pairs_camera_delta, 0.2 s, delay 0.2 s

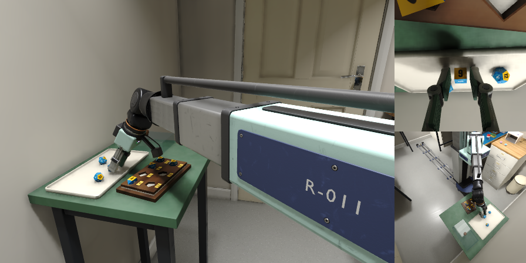R -247 101 713, -49 78 40, -26 31 -92, 30. Base. Camera 337, -2 -95 -31

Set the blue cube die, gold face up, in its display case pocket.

position x=+0 y=+1 z=+0 rotation rx=+0.1 ry=-0.1 rz=+0.4 grip=-19 | base forward=+0 left=+0 turn_left=+0.0
